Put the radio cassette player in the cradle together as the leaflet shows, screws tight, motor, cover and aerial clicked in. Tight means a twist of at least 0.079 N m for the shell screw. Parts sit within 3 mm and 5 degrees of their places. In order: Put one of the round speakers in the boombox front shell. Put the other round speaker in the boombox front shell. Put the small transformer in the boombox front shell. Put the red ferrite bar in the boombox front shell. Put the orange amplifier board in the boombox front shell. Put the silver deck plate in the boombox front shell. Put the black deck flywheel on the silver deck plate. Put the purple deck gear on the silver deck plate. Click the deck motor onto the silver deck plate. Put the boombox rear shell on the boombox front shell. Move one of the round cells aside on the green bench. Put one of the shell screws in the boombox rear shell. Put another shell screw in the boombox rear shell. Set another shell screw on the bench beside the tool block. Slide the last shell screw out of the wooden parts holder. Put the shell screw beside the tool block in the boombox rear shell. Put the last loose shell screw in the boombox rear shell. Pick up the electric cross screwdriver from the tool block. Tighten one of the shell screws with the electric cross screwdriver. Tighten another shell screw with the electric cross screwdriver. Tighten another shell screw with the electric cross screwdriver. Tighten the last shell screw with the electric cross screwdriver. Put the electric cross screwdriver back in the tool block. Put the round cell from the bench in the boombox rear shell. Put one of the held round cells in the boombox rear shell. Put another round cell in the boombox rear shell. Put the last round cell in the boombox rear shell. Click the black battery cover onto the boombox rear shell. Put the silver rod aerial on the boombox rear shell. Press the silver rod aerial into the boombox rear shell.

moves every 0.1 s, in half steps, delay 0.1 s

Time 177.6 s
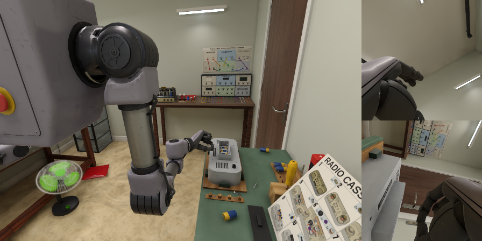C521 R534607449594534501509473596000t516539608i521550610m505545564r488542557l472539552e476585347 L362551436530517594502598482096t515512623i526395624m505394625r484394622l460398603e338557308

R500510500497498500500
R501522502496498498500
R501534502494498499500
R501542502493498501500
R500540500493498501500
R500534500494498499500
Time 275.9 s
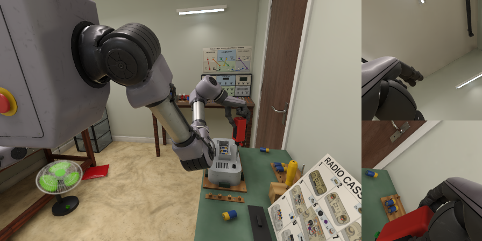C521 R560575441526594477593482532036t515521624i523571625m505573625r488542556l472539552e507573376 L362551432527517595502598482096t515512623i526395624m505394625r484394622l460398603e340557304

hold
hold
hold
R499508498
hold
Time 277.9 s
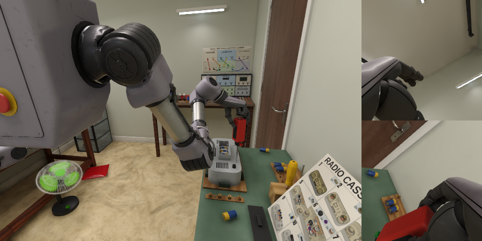C521 R560575441525594477593483532036t515521624i523572625m505573625r488543556l472540551e507573375 L362551432527516595502598482096t515512623i526395624m505394625r484394622l460398603e340557304

R500510497
hold
R499510498
R499512498
hold
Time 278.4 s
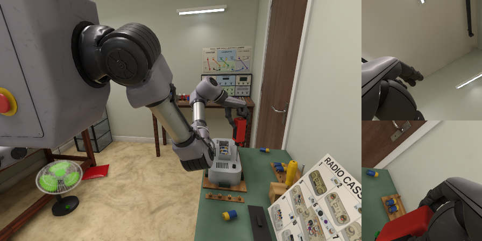C521 R560576441525594477593483532036t516521624i523572625m505572625r488543556l472540551e507573375 L362551432527516595502598482096t515512623i526395624m505394625r484394622l460398603e340557304

hold
R498512497
hold
hold
hold
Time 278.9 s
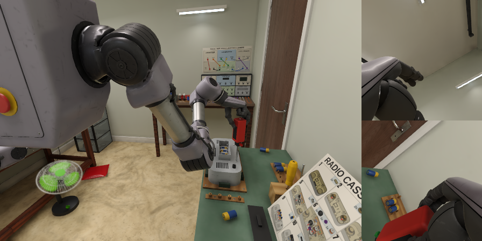C521 R560576441525594477593483532036t516521624i523572625m505572625r488543556l472540551e507574375 L362551432527516595502598482096t515512623i526395624m505394625r484394622l460398603e340557304

R499512498
hold
hold
R498512497
hold
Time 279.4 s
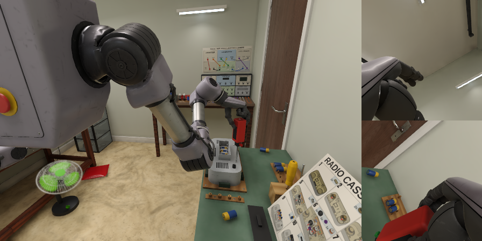C521 R560576441525594477593483532036t516521624i523572625m505573625r488543556l472540551e507574375 L362551432527516595502598482096t515512623i526395624m505394625r484394622l460398603e340557304

hold
hold
hold
hold
hold
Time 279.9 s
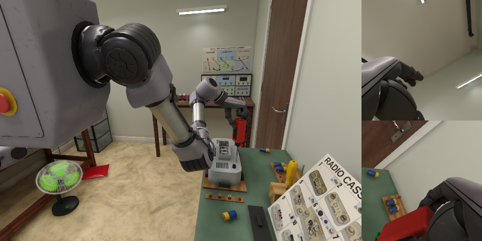C521 R560576441526594477593483533036t512521624i523571625m505573625r488543556l472540551e507574375 L362551432527516595502598482096t515512623i526395624m505394625r484394622l460398603e340557304

R499512496
Rt513545480i498479493
hold
Rt517546480i498482494
hold
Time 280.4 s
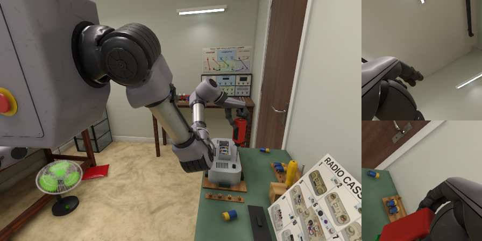C521 R560576441527594477592482534036t508520624i522568624m505573624r488543556l472540551e507574374 L362551432527516595502598482096t515512623i526395624m505394625r484394622l460398603e340557304

R498510497t518546480m500478492
hold
hold
R498506497t519547479
R498502497
R498498497501498502500
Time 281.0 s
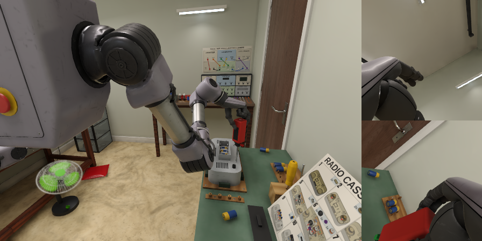C521 R560576441526594477592483535036t510520624i522569624m505573624r488543556l472540551e507574374 L362551432527517595502598482096t515512623i526395624m505394625r484394622l460398603e340557304

R499496498501488502500
R499496498501480502500
R497494500500476500500
R498496501502474499500
R500496500503474500500i498478494
